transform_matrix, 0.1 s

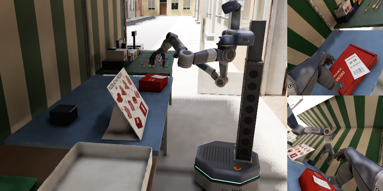R 441 -82 990, 45 80 -41, 20 35 91, 62, tips 15 8 124, 21 85 126, 4 85 126, -12 86 122, -27 85 110. L 558 104 996, 2 -1 -100, -95 30 -2, 73, tips 15 -3 125, 21 -91 125, 4 -91 126, -12 -92 122, -27 -89 109. Base. Camera 87 2020 1398, 28 -91 -31, -96 -29 -1
right matrix: -0.871 0.199 0.450 0.441 0.492 0.353 0.796 -0.082 0.000 0.914 -0.405 0.990; gripper: 0.062; thumb: 0.015 0.008 0.124; index: 0.021 0.085 0.126; middle: 0.004 0.085 0.126; ring: -0.012 0.086 0.122; little: -0.027 0.085 0.110
left matrix: -0.302 -0.953 0.021 0.558 -0.953 0.302 -0.006 0.104 -0.001 -0.022 -1.000 0.996; gripper: 0.073; thumb: 0.015 -0.003 0.125; index: 0.021 -0.091 0.125; middle: 0.004 -0.091 0.126; ring: -0.012 -0.092 0.122; little: -0.027 -0.089 0.109
base: 0.000 0.000 0.000

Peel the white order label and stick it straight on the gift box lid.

right matrix: -0.845 0.228 0.483 0.445 0.534 0.355 0.767 -0.070 0.004 0.907 -0.422 0.976; gripper: 0.039; thumb: 0.015 0.021 0.124; index: 0.021 0.073 0.126; middle: 0.004 0.073 0.126; ring: -0.012 0.074 0.122; little: -0.028 0.079 0.109
left matrix: -0.305 -0.947 0.099 0.554 -0.952 0.307 -0.002 0.111 -0.029 -0.095 -0.995 0.977; gripper: 0.096; thumb: 0.015 0.011 0.124; index: 0.021 -0.103 0.125; middle: 0.004 -0.105 0.126; ring: -0.012 -0.103 0.122; little: -0.027 -0.101 0.104
